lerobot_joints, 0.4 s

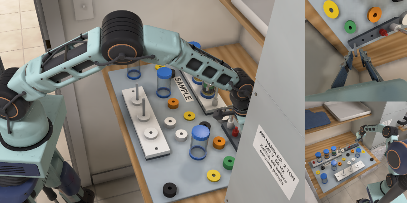R joints 7 51 20 79 -25 34 13, 716 70 107, 34 5 -94, -15 99 0, 26. Torso joints 424. Base. Camera 430 -692 989, -4 73 -68, 100 6 1
{"j1.pos": 6.9, "j2.pos": 50.9, "j3.pos": 19.9, "j4.pos": 78.7, "j5.pos": -24.9, "j6.pos": 33.8, "j7.pos": 13.3, "grip.pos": 19, "t1.pos": 423.7, "forward.pos": 0.0, "left.pos": 0.0, "turn_left.pos": 0.0}

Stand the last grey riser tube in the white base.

{"j1.pos": 6.8, "j2.pos": 51.0, "j3.pos": 19.8, "j4.pos": 78.7, "j5.pos": -24.9, "j6.pos": 33.6, "j7.pos": 13.4, "grip.pos": 5, "t1.pos": 423.7, "forward.pos": 0.1, "left.pos": -0.2, "turn_left.pos": 0.0}
